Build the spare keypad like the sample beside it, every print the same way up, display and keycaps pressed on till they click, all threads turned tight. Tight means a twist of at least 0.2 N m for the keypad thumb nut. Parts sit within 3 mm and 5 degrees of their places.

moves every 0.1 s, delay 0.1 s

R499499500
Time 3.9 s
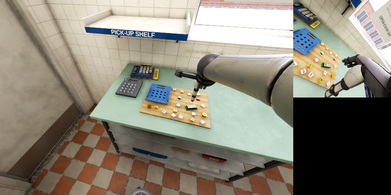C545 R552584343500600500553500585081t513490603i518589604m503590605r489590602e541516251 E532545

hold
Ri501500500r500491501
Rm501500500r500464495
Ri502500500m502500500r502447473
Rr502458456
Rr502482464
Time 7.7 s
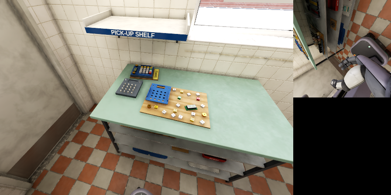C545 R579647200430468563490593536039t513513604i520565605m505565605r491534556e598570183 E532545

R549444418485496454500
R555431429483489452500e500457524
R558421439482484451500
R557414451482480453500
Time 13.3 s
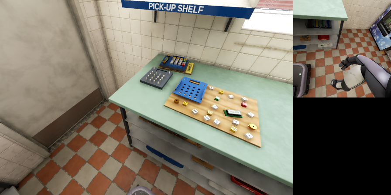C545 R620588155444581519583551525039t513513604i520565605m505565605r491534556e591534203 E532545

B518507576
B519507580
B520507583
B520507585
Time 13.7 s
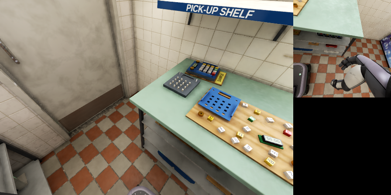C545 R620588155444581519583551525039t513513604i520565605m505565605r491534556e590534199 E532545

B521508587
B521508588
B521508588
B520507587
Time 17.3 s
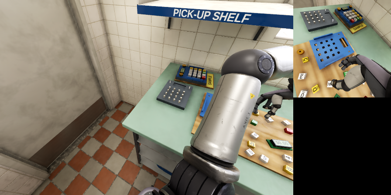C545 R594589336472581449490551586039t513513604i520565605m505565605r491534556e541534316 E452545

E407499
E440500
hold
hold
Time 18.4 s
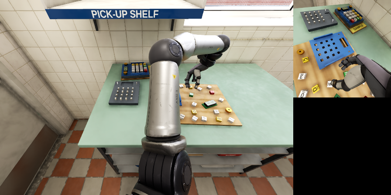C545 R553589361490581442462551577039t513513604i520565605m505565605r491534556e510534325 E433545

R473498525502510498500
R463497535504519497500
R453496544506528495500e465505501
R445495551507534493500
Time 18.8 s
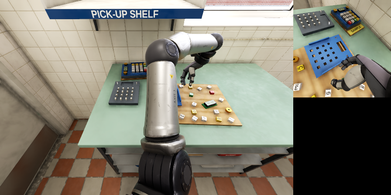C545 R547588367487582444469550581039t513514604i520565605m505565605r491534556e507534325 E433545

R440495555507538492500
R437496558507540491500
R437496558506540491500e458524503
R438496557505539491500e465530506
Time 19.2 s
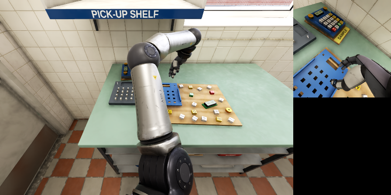C545 R527587386475588459511545589038t513514604i520565605m505565605r491534556e490539325 E433545

R443497552504536492500
R449497546503532493500
R460498536502523495500
R471498526501515497500
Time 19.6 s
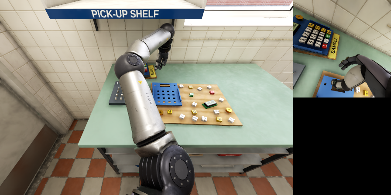C545 R511586401471591471543539581038t513514604i520565605m505565605r491534556e485546327 E433545

R483498515
R491498507
hold
hold
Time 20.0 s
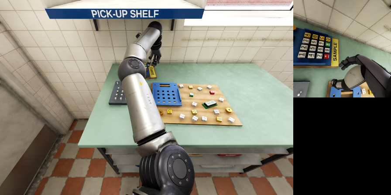C545 R504586408470592476554537575038t513514604i520565605m505565605r491534556e486549329 E433545

hold
hold
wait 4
R508499493
R518500486501498499500
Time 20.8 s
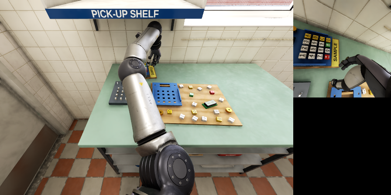C545 R503586409469592476555538575038t513514604i520565605m505565605r491534556e486549329 E433545

R531502475502492497500e485492491
R542503466504486496500e483488487
R554505457506480494500e486482485
R562506451507475493500e494476484
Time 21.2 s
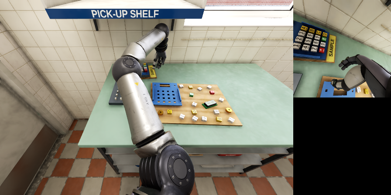C545 R515587400475594476547533582038t513514604i520565605m505565605r491534556e481546325 E433545

R567506446508473493500e504471485
R569507444508471493500e515468487
R570507443509471493500e527467489
R570508443510471494500e538467491
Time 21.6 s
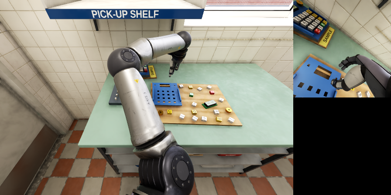C545 R534589386486597479526524594038t513514604i520565605m505565605r491534556e482539322 E433545

R570508443510471495500e548470492
R570508443510471495500e558473493
R570509443510471496500e565480494
R569510444511471497500e566495502
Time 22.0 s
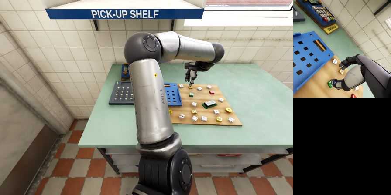C545 R559591368497599489493511599038t513514604i520565605m505565605r491534556e500527318 E433545

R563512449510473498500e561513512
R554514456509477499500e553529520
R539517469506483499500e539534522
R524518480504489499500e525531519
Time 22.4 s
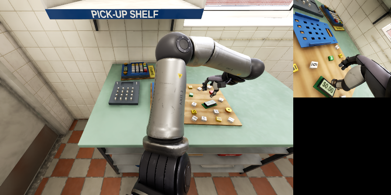C545 R576595355499600498471502596038t513514604i520565605m505565605r491534556e514529321 E433545

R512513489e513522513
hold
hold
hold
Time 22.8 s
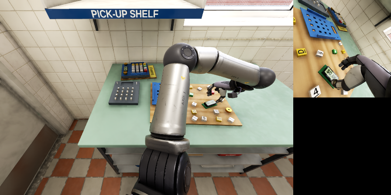C545 R580599351500600500464500593038t513514604i520565605m505565605r491534556e520537326 E433545

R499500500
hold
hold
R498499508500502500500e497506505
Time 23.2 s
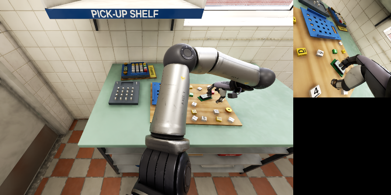C545 R580599352500600500464500593038t513514604i520565605m505565605r491534556e521538326 E433545

R497499517500504500500e493510508
R496500523500505500500e492511508
R496502523500505500500
R496502516
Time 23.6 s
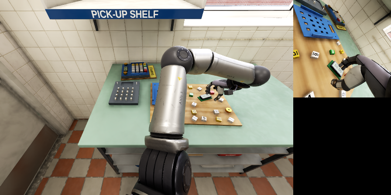C545 R580599356500600500467500594038t513514604i520565605m505565605r491534556e519540328 E433545

hold
hold
hold
hold
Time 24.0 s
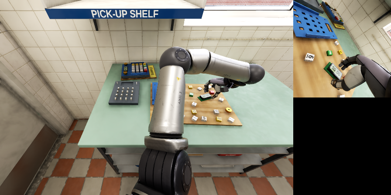C545 R579600360500600500469500595038t513514604i520565605m505565605r491534556e518541328 E433545

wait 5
R498499503500504500500t500491500i500509500m500509500
R498499505500509500500t500484500i500516500m500515500
R498499506500519500500
R499500504500528500500
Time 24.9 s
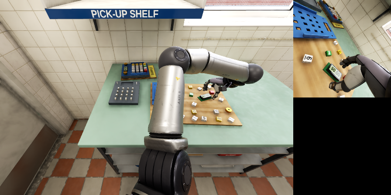C545 R579600361500600500477500597065t513501604i520579605m505578605r491534556e516540328 E433545

R499499503500537499500t500497500m500503500
R499499501500543500500
R498499501500546500500e460502501
R498499501500548500500
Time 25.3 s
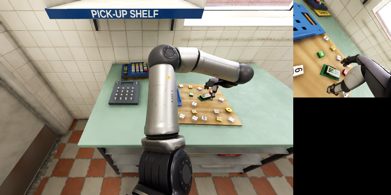C545 R579600362500600500512500599070t513498604i520581605m505581605r491534556e509539328 E433545

R499499502500548499500
R499499502500549499500
R499499501501549499500
R499499501501548499500e468526505
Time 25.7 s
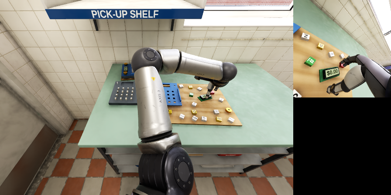C545 R579600362500600499565501576070t513498604i520581605m505581605r491534556e494542328 E433545

R499499501501544499500
R500499502501539499500
R500499504501530500500
R500499505501521500500
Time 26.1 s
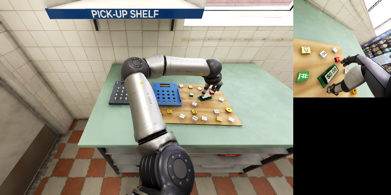C545 R579600363500600500589500545070t513498604i520581605m505581605r491534556e488549329 E433545

R499499504500512500500
hold
R499499501
hold
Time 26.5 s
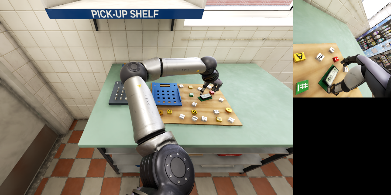C545 R579600364500600500595500532070t513498604i520581605m505581605r491534556e487553331 E433545

hold
hold
R499499499500495500500t500505500i500495500m500496500
R500499499500489500500t500513500i500488500m500488500
R500499499500479500500t500513500i500488500m500488500e508482496
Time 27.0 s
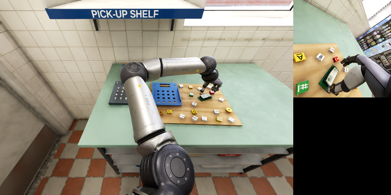C545 R579600364500600500594500533068t513499604i520580605m505580605r491534556e487553331 E433545

R500499499500471500500t500511500i500489500m500489500
R500499499500463500500t500513499m500494499r500500499
R499499499501457500500t500501500i500498500m500497500r500499500e526471493
R500499499501454500500t501511498i500493499m500493498r500500499
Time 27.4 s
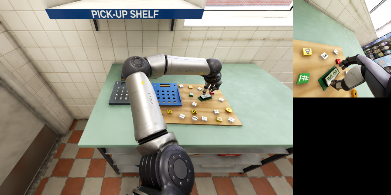C545 R579600365500600499582500557039t513514604i520565605m505566605r491534555e490547329 E433545

R500499499501452500500t500497500i501500500m500499500r500500501
R500499499500451499500i500501500
R500499499500451499500
R500499499500451499500i500501500e541497501
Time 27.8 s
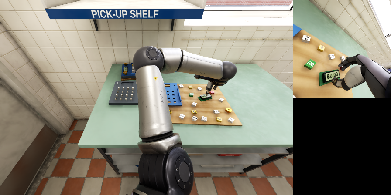C545 R579600365499600500546501589035t513516604i520564605m505563605r491534556e500539328 E433545

R500499499501452500500
R500500499501456500500r500500499
R499500499501461500500
R499499499500469500500
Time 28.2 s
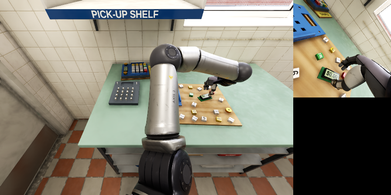C545 R579600365500600500496500600038t513514604i520564605m505564605r491534556e512539328 E433545

R499499499500477500500
hold
R499499499500493500500
hold
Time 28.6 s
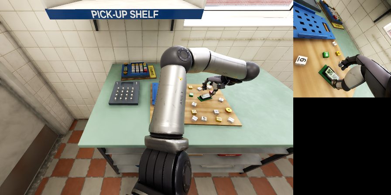C545 R579600364500600500467500594038t513514604i520564605m505564605r491534555e519540328 E433545

hold
hold
R499508500
R499516500500501500500
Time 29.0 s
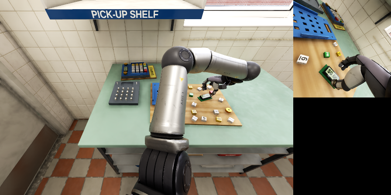C545 R579600364500600500466500594038t513514604i520564605m505564605r491534555e520540328 E433545

R499523500e502509504
R499522500e502509504
R499516499
hold
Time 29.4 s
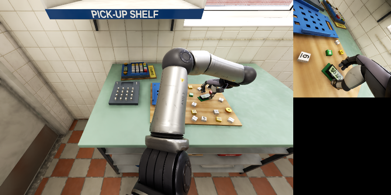C545 R579606365500600500466500594038t513514604i520564605m505564605r491534555e520542329 E433545

hold
hold
hold
Rt500504500i500496500m500496500
Rt500508500i500492500m500493500
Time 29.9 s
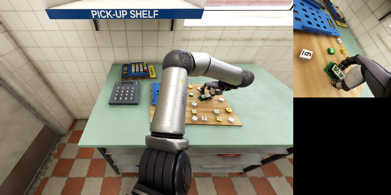C545 R579608364500600500467500594038t513514604i520564605m505564605r491534555e520543329 E433545

Rt500505500i500498500m500498500
Rt500501500i500498500m500498500
Rt500503500i500496500m500496500
hold
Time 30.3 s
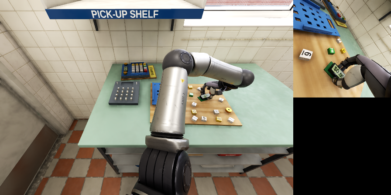C545 R579608364500600500467500594028t513519604i520559605m505559605r491534555e520543329 E433545

Rt500504500i500496500m500496500
Rt500502500i500499500m500499500
Rt500507498i499497499m500498499r500500499
Rt501513497i499495498m500495498r500500497
R499498500t501514496i499494498
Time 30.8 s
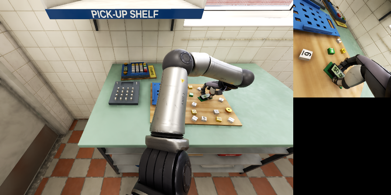C545 R579608364500600500467500594023t513521604i520556605m505557605r491534555e520542329 E433545

R499489500i499493499m500493498r500500498
R496478500500501499500r500500498
R485466504500502499500i499492498r500500498
R470460508500504500500r500500498
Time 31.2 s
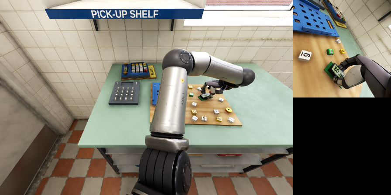C545 R578606365500600500467500594021t513522604i520556606m506556605r491534552e520542329 E433545

R448464515500506500500e448480491
R430475520500507500500r500501498e434483488
R418487524500507500500e426489485
R412495526500507500500e425495482
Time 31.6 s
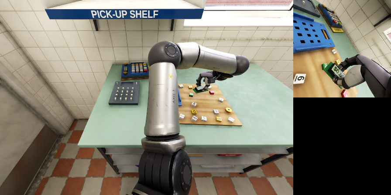C545 R566595368500600500472500596021t513522604i520555605m506556605r491534550e507535326 E433545

R411499526500507500500r500501498e427501478
R410500526500507500500e430506475
R410500525500507500500e434512473
R410500525500507501500e439516472
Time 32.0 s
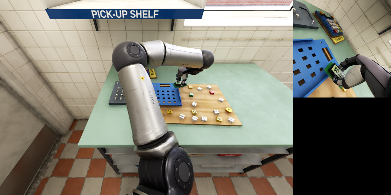C545 R540594376501600500479500598021t513522604i520555605m506556605r491535547e484534319 E433545

R411500526500508501500e444520471
R411500526500508501500e450522472
R411500526500508500500e456525473
R411500526500507500500e462526476
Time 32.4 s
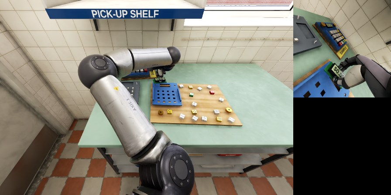C545 R509594386500600500489500599021t513522604i520555605m506556605r491536547e462542308 E433545

R411500526500507500500e468529480
R413501525501507501500e474529485
R420505523501507501500e480529490
R430509519501506501500e486527496
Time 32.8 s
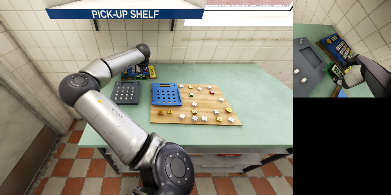C545 R482594394501600500496500600021t513522604i520555605m506556605r491536547e453551303 E433545

R449515514
R469518508500503501500
R485514504
R494508501
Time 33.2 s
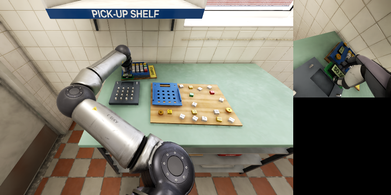C545 R466599398500600500501500600021t513522604i520555605m506556605r491536547e451557302 E433545

hold
hold
hold
hold
hold
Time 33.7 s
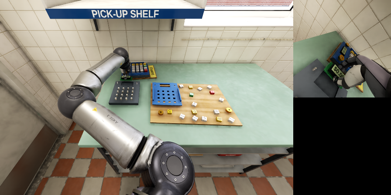C545 R465600398500600500501500600021t513522604i520555605m506556605r491536547e451557303 E433545

R501498498
R502498498
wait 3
R502503493
R503506487
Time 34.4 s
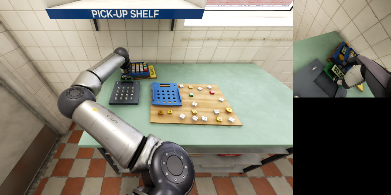C545 R466600398500600500501500600021t513522604i520555605m506556605r491536547e451557302 E433545

R504509482
R504509481500499499500
R503507486
hold
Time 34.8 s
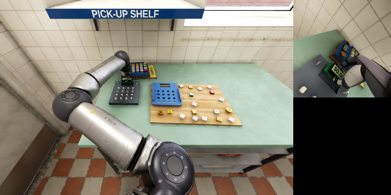C545 R467603394500600500501500600021t513522604i520555605m506556605r491536547e449557298 E433545

R501501496500500500500i500494498m499493497r500501500
R500499498
hold
hold
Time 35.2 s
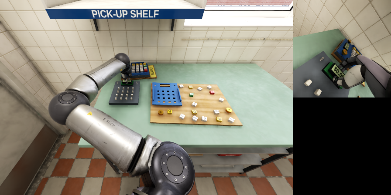C545 R467604392500600500500500600021t513522604i520555605m505555605r491536547e448557298 E433545

hold
R500501499
R500503499
R500504499
R500504499
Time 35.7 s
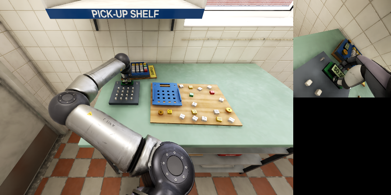C545 R467604392500600500501500600021t513522604i520555605m505555605r491537547e448557298 E433545

R500505499
R500505499
hold
hold
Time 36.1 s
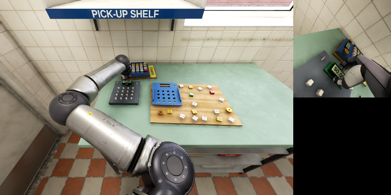C545 R467606392500600500501500600021t513522604i520555605m505555605r491537547e448557298 E433545

hold
hold
Rt501507499i500497500m500497499
Rt500501500i500500501m500499500
Rt500499500i500501500m500501500
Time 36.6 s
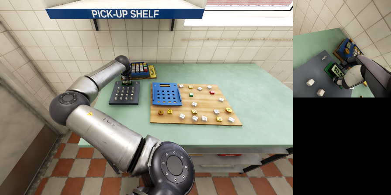C545 R467606392500600500501500600023t513520604i521556606m505556605r491537547e448557298 E433545

Rt500498500i500503500m500503500
Rt500497500i500504500m500504500
Rt500494500i500507500m500507500r500499502
Rt500495500r500499504
Rt500497500m500504500r500499504
